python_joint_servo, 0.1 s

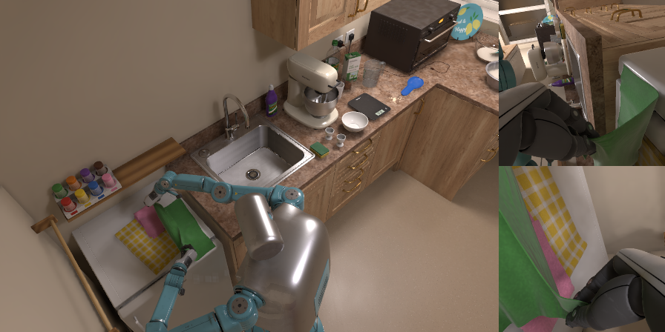R joints 95 -4 -124 6 -40 44 106, 763 -134 960, 42 -30 -86, 45 89 -9, 0, tips 13 39 126, 19 51 126, 5 49 125. L joints 92 51 -108 120 60 -3 -47, 473 41 965, 72 -44 -54, 44 89 -13, 0, tips 15 -45 125, 25 -51 126, 4 -51 126. Torso joints 293. Base. Camera -193 579 2399, 32 -58 -75, -91 -41 -6
right.servo_j([1.655, -0.072, -2.168, 0.104, -0.693, 0.762, 1.854])
right.gripper.move(0.000)
right.move_thumb(0.013, 0.039, 0.126)
right.move_index(0.019, 0.051, 0.126)
right.move_middle(0.005, 0.049, 0.125)
left.servo_j([1.607, 0.888, -1.888, 2.088, 1.040, -0.055, -0.816])
left.gripper.move(0.000)
left.move_thumb(0.015, -0.045, 0.125)
left.move_index(0.025, -0.051, 0.126)
left.move_middle(0.004, -0.051, 0.126)
torso.move(0.293)
base.move(0.000, 0.000, 0.000)

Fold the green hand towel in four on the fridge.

right.servo_j([1.723, 0.066, -2.122, 0.389, -0.807, 0.643, 1.972])
right.move_thumb(0.017, 0.065, 0.116)
right.move_index(0.020, 0.036, 0.119)
right.move_middle(0.005, 0.043, 0.122)
left.servo_j([1.541, 0.883, -1.790, 2.112, 0.996, -0.154, -0.805])
left.move_thumb(0.017, -0.065, 0.116)
left.move_index(0.020, -0.036, 0.119)
left.move_middle(0.004, -0.044, 0.121)
